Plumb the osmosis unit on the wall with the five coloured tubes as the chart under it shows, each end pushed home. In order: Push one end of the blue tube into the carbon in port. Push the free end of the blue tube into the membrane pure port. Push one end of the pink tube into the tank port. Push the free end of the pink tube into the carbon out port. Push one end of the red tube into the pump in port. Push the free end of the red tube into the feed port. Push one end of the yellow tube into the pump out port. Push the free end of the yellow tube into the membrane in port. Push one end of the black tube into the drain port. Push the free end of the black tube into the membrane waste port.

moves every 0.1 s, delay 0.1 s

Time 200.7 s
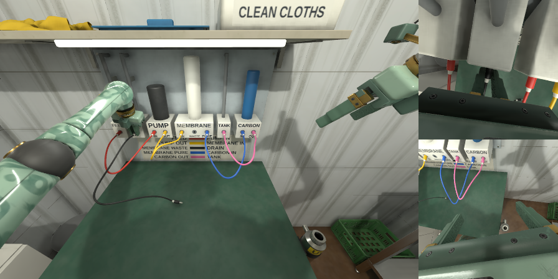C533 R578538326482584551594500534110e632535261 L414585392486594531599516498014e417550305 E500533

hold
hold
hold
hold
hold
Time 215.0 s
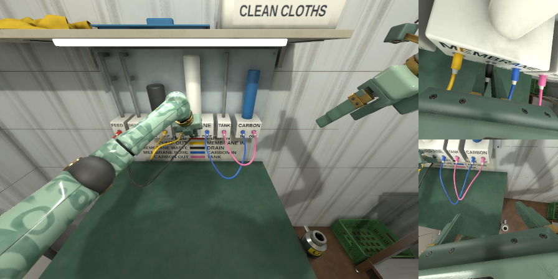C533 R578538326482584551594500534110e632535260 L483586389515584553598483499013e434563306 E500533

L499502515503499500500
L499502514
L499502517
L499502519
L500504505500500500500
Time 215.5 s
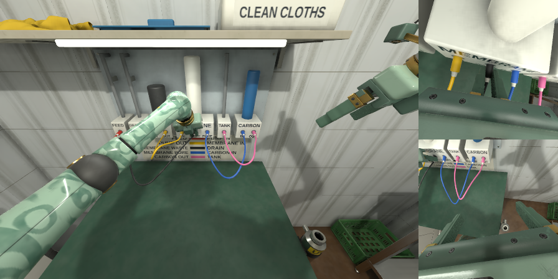C533 R578538326482584551594500534110e632535261 L483586392515584552599483499014e436562307 E500533

L500504504500500500500
hold
hold
hold
hold
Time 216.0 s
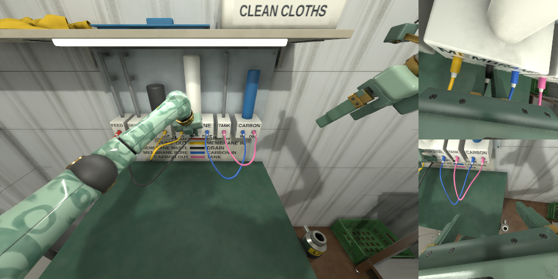C533 R578538326482584551594500534110e632535260 L483586390515584552599483499013e435562306 E500533

L501503501
L500503497499500500500
hold
L501503496
hold
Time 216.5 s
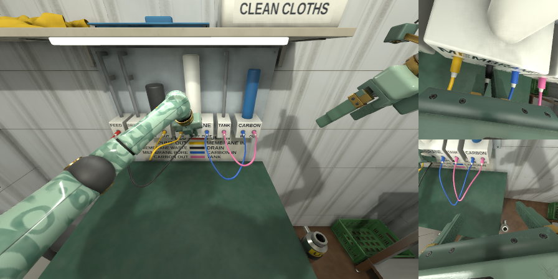C533 R578539325482584551594500534110e632535259 L483586389515584552599483499013e434562304 E500533

hold
hold
L500502499499500500500
L500501501500500500500
L500501502
hold
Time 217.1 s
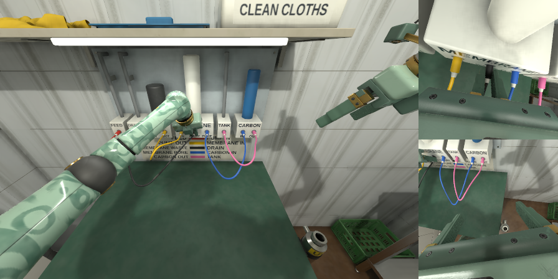C533 R578538326482584551594500534110e632535260 L483586390515584553599483499013e435562305 E500533

hold
L500501501501500500510
L500501500
L500501499500500500504
L500499497
L499498496500500500503
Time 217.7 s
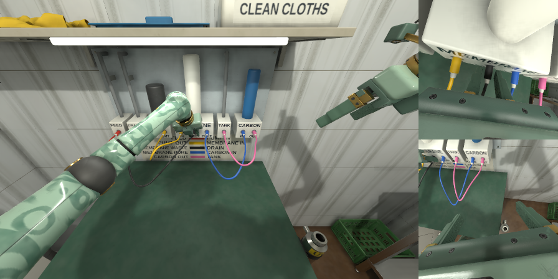C533 R578538325482584551594500534110e632535259 L483586390515583553599483499026e434563304 E500533

L499494495
L499489493
L497481485
L496475475500500500505
L494477464
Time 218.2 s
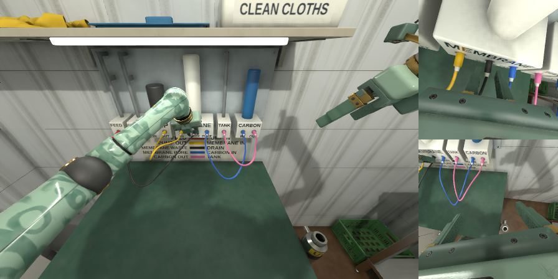C533 R578539325482584551594500534110e632535259 L483581385515583553599483499029e431562304 E500533

L490481456500501501500
L480484456500504502500
L469486461500506503500
L463486464500507503500
L462486466500507504500
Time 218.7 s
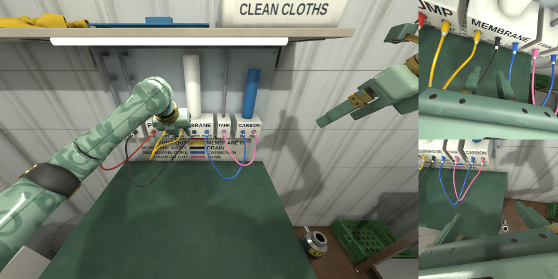C533 R578538326482584551594500534110e632535259 L474570364516583554599485494034e413563300 E500533

L461486467499507504500
L461486467499507504500
L461486467500507504500
L460486466500507504500
L460486467500507503500
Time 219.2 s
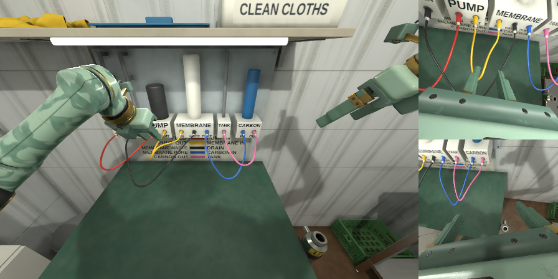C533 R578538326482584551594500534110e632535259 L452562346517583553598492481034e390557288 E500533

L461486467500507503500e468493465
L463486468500507504500
L465487471500506504500
L472490477500505503500
L481493483500504502500
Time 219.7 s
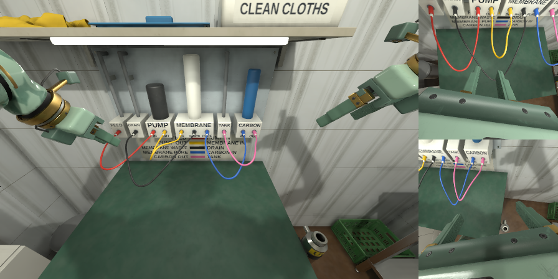C533 R578538325482584551594500534110e632535259 L432555328519583552595499468034e373552268 E500533

L491496492
L497499498
hold
hold
hold
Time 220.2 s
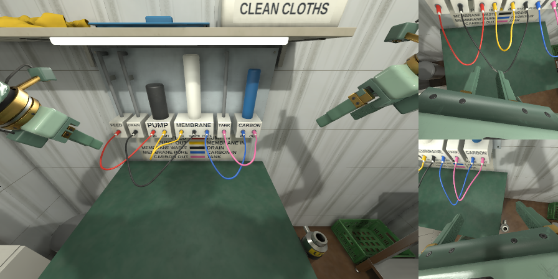C533 R578538325482584551594500534110e632535259 L426553324519583552594500465034e370551261 E500533

hold
hold
hold
hold
hold
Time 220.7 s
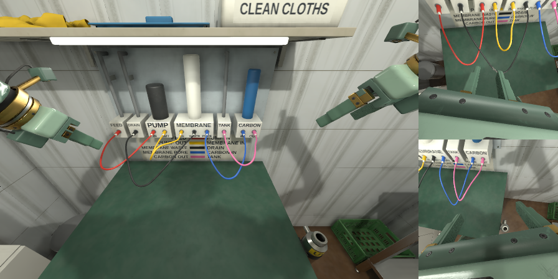C533 R578538325482584551594500534110e632535259 L426553324519584552594500465034e370551261 E500533

hold
hold
hold
hold
hold
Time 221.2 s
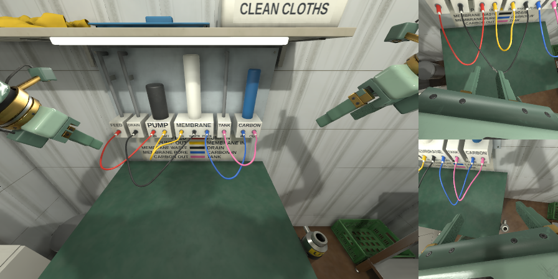C533 R578538325482584551594500534110e632535259 L426553324519584552594500465034e370551262 E500533

done
